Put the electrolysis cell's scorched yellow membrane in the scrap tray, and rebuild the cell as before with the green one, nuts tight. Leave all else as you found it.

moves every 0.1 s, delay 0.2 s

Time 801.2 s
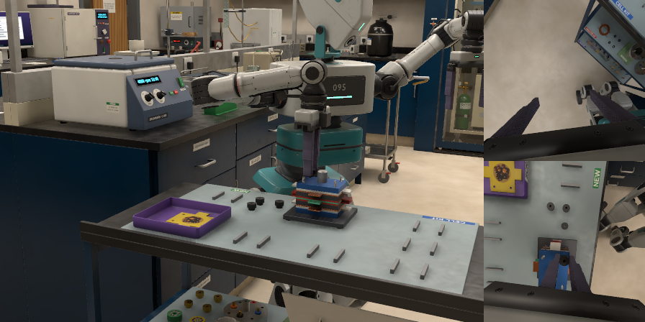C515 R550608621500600500550500587023e481556646 L683575707500600500408500461128e688519781

R500501500500557500500
R500501500500557500500
R500501500500557500500e499496501
R500501500500557499500
R500501500500557499500
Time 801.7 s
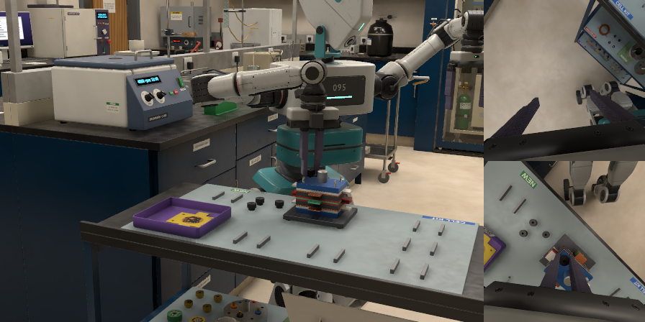C515 R550608621500600500600500506023e481555646 L683575707500600500408500461128e688519781

R500501500501557499500
R500501500500557499500e500495501
R500501500500557500500
R500501500500557500500
R499501500500557500500
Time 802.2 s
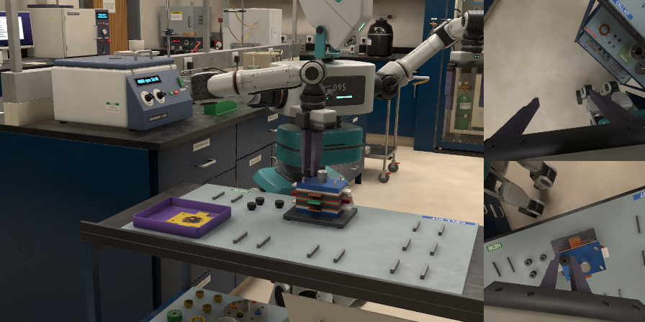C515 R550608621500600500552500415023e480553647 L683575707500600500408500461128e688519781

R499501500500557499500
R500501500500557500500e499497501
R500502500501557500500
R500502500501557500500
R499502500500557500500e498495502
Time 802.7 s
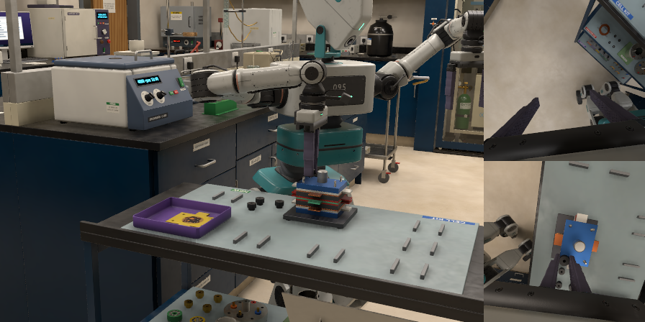C515 R550608621500600500450500413023e480552647 L683575707500600500408500461128e688519781

R500502500500557500500
R500502500500557500500
R500502500500556499500
R500502501500556499500
R500502501500557499500e498496502
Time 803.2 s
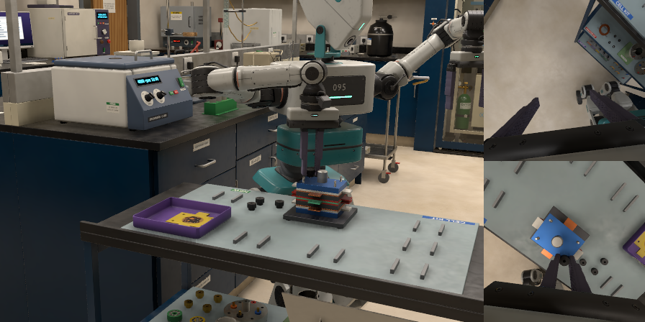C515 R550608621500600500400500503023e480550647 L683575707500600500408500461128e688519781

R500502501501557500500
R500502500501557500500
R500502500500554500500
R500502500500537500500
R500501500500518500500
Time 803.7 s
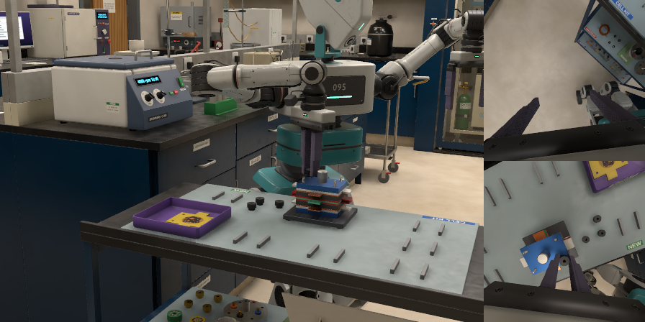C515 R550608621500600500455500589023e480548648 L683575707500600500408500461128e688519781

R500501500500509500500
R500501500500508500500
R500501500500508500500
R500501500500508499500
R500501500500508499500
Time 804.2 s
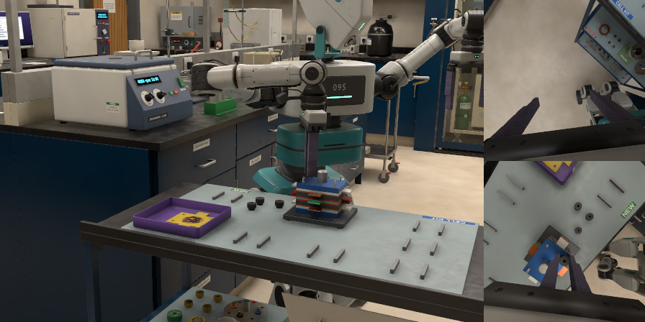C515 R550608621500600500494500600023e480548648 L683575707500600500408500461128e688519781

R500501500500508500500e500497501
R500501500501508500500
R500502501501508500500e502493501
R501502501500508500500e501481505
R502502502501507500500e505466509
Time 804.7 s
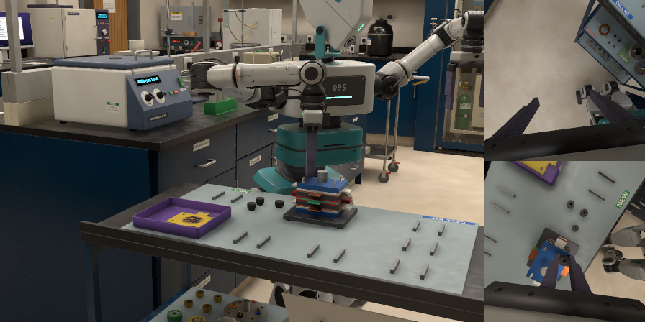C515 R550608621500600500510500599023e480547648 L683575707500600500408500461128e688519781

R502502502501507500500e511452514
R500502501500506500510e511457515
R500502500500504500500
hold
hold
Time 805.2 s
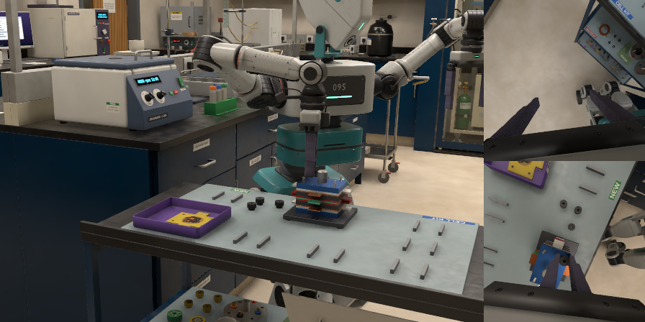C515 R550608621500600500525500597023e483529654 L683575707500600500408500461128e688519781

hold
R500499500
R500499500500486500500
R500499500500464500500
R500500500500449500500
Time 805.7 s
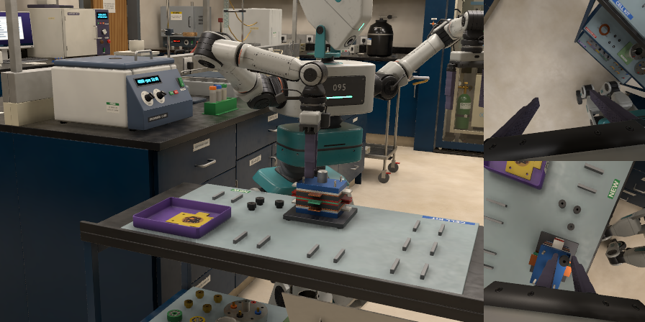C515 R550608622500600500526500597033e483528654 L683575707500600500408500461128e688519781

R500500500499444500500e495515495
R500500500499443500500
R500500500500443500500
R500500500500443500500
R500500500500443500500e499505498
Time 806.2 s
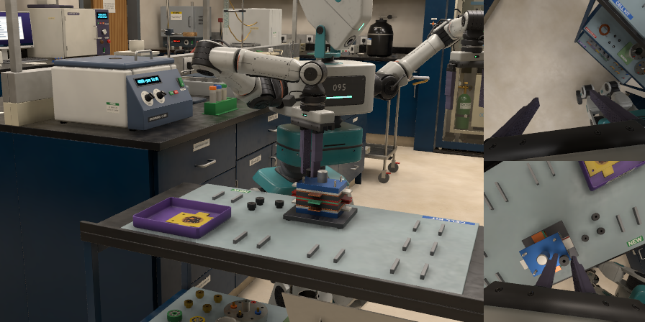C515 R550608622500600500441500581033e481534652 L683575707500600500408500461128e688519781

R500500500500443500500
R500500500499443500500
R500501500499444500500
R500500500500444500500e500503499
R500500500500443500500
